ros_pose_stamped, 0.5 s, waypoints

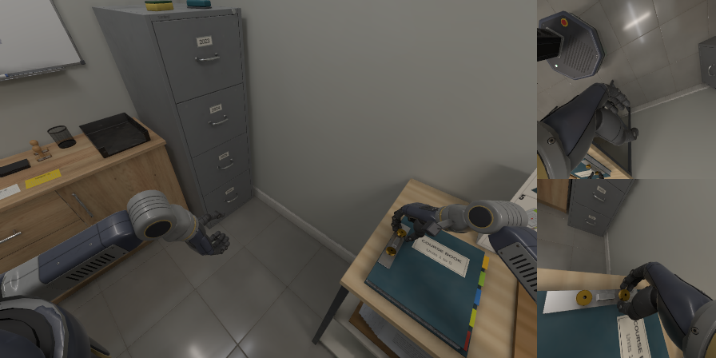R 557 -306 51, 0 0 -100, 90 44 0, 24, tips 15 28 124, 24 66 125, 6 70 126, -10 43 56, -22 42 51. L 446 217 102, 84 -34 -43, 43 -9 90, 47, tips 15 -16 124, 21 -78 125, 4 -78 125, -13 -78 122, -28 -80 109. Base. Camera 115 16 595, 73 14 -66, 19 -98 0
right_pose: {position: {x: 0.5570, y: -0.3063, z: 0.0508}, orientation: {x: 0.529, y: 0.849, z: 0.001, w: 0.002}}
right_gripper: {position: 0.0243}
right_thumb: {thumb_x: 0.0146, thumb_y: 0.0283, thumb_z: 0.1243}
right_index: {index_x: 0.0239, index_y: 0.0657, index_z: 0.1253}
right_middle: {middle_x: 0.0065, middle_y: 0.0696, middle_z: 0.1256}
right_ring: {ring_x: -0.0101, ring_y: 0.0433, ring_z: 0.0556}
right_little: {little_x: -0.0220, little_y: 0.0422, little_z: 0.0506}
left_pose: {position: {x: 0.4456, y: 0.2171, z: 0.1017}, orientation: {x: 0.683, y: 0.499, z: 0.280, w: 0.454}}
left_gripper: {position: 0.0469}
left_thumb: {thumb_x: 0.0151, thumb_y: -0.0160, thumb_z: 0.1244}
left_index: {index_x: 0.0211, index_y: -0.0781, index_z: 0.1254}
left_middle: {middle_x: 0.0041, middle_y: -0.0779, middle_z: 0.1255}
left_ring: {ring_x: -0.0126, ring_y: -0.0782, ring_z: 0.1218}
left_little: {little_x: -0.0277, little_y: -0.0802, little_z: 0.1090}
base: {forward: 0.0000, left: 0.0000, turn_left: 0.000}

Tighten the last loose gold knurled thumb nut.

right_pose: {position: {x: 0.5578, y: -0.3067, z: 0.0508}, orientation: {x: 0.528, y: 0.849, z: 0.000, w: 0.001}}
right_gripper: {position: 0.0441}
right_thumb: {thumb_x: 0.0147, thumb_y: 0.0178, thumb_z: 0.1243}
right_index: {index_x: 0.0236, index_y: 0.0771, index_z: 0.1255}
right_middle: {middle_x: 0.0065, middle_y: 0.0763, middle_z: 0.1255}
right_ring: {ring_x: -0.0100, ring_y: 0.0411, ring_z: 0.0645}
right_little: {little_x: -0.0215, little_y: 0.0394, little_z: 0.0593}
left_pose: {position: {x: 0.4455, y: 0.2167, z: 0.1019}, orientation: {x: 0.683, y: 0.496, z: 0.281, w: 0.457}}
left_gripper: {position: 0.0468}
left_thumb: {thumb_x: 0.0153, thumb_y: -0.0165, thumb_z: 0.1244}
left_index: {index_x: 0.0212, index_y: -0.0783, index_z: 0.1254}
left_middle: {middle_x: 0.0042, middle_y: -0.0774, middle_z: 0.1257}
left_ring: {ring_x: -0.0126, ring_y: -0.0780, ring_z: 0.1217}
left_little: {little_x: -0.0278, little_y: -0.0807, little_z: 0.1090}
base: {forward: -0.0007, left: -0.0002, turn_left: 0.001}
